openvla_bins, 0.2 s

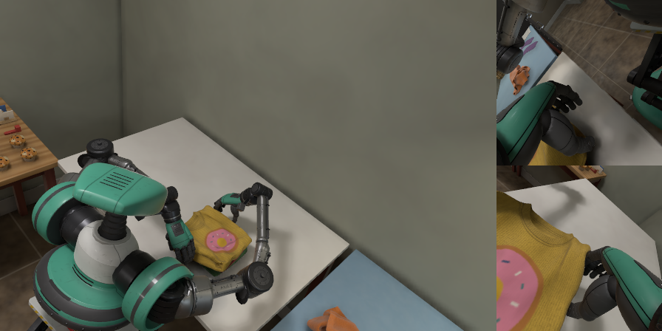R -92 206 1544, -24 80 55, -82 -47 32, 57, tips 15 11 125, 21 83 125, 4 83 125, -12 84 122, -28 86 110. L -251 313 1377, -11 74 66, -55 -60 58, 57, tips 15 -11 124, 21 -83 125, 4 -83 125, -12 -84 122, -28 -86 109. Base. Camera 1197, 18 -77 -61

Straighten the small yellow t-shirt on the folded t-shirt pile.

128 128 128 128 128 128 153 128 128 128 128 128 129 128 128 128 128 128 128 128 128 128 132 125 131 127 130 130 153 128 128 128 128 128 128 128 128 128 128 128 128 128 128 128 128 128 128
